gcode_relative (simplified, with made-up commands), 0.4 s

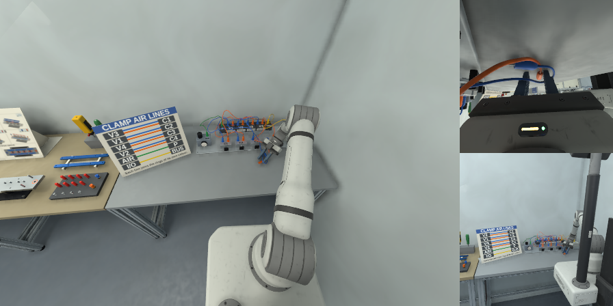R 574 -71 15, -45 59 -66, -79 -61 0, 29. Base. Camera 2 147 755, 65 -3 -76, -4 -100 0

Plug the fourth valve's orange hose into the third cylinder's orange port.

G91 G1 X4.6 Y-5.4 Z21.5 A0.0 B0.0 C0.0 S29.1
